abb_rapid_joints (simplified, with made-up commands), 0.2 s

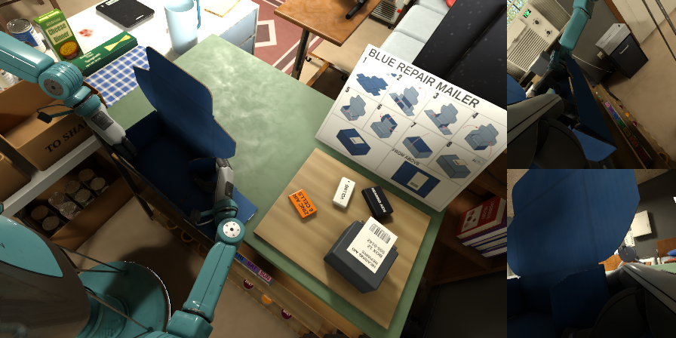R joints 19 23 -26 76 120 -31 -42, 520 -93 15, 12 89 -44, 93 6 37, 45, tips 25 19 124, 21 80 126, 4 78 125. L joints 88 45 -113 107 93 -30 -35, 415 118 26, 8 1 -100, -6 100 1, 34, tips 15 -25 124, 22 -76 126, 5 -71 125. Torso joints 335. Base. Camera 244 -395 720, 45 23 -86, 59 -80 9
T_ROB_R: MoveAbsJ [18.9,23.4,-26.0,76.5,120.0,-30.9,-42.4], v10, fine, tool0;
T_ROB_R: g_MoveTo 44.8;
T_ROB_R: Set_thumb [25.4,19.3,124.0];
T_ROB_R: Set_index [20.9,80.0,125.6];
T_ROB_R: Set_middle [4.2,78.2,125.3];
T_ROB_L: MoveAbsJ [87.7,45.4,-113.1,106.9,92.5,-29.7,-34.8], v10, fine, tool0;
T_ROB_L: g_MoveTo 34.1;
T_ROB_L: Set_thumb [15.4,-24.7,124.1];
T_ROB_L: Set_index [21.8,-76.4,125.5];
T_ROB_L: Set_middle [4.8,-71.3,125.1];
Set_torso [334.6];
Set_base [0.0,0.0,0.0];

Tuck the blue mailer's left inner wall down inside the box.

T_ROB_R: MoveAbsJ [18.9,23.1,-25.9,75.8,119.9,-31.2,-43.3], v30, fine, tool0;
T_ROB_R: g_MoveTo 49.9;
T_ROB_R: Set_thumb [14.2,13.8,123.9];
T_ROB_R: Set_index [20.9,79.6,125.6];
T_ROB_R: Set_middle [4.3,78.3,125.3];
T_ROB_L: MoveAbsJ [85.4,43.4,-109.0,100.4,103.3,-34.2,-50.4], v150, fine, tool0;
T_ROB_L: g_MoveTo 33.0;
T_ROB_L: Set_thumb [15.3,-24.8,124.0];
T_ROB_L: Set_index [21.6,-76.5,125.6];
T_ROB_L: Set_middle [4.8,-69.6,124.7];
